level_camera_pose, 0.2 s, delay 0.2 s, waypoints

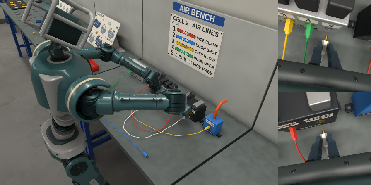R 267 887 1016, 39 88 27, 58 -1 -81, 14. L 150 887 1178, 38 89 26, 58 -1 -82, 14. Base. Camera 943, 0 58 81, 100 0 0
R567722504539588527558499419014 L538722544538589526558499418014 B500500500

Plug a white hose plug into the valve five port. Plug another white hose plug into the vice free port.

R571722507538589527560499420000 L542722547538588526558499418000 B501500500
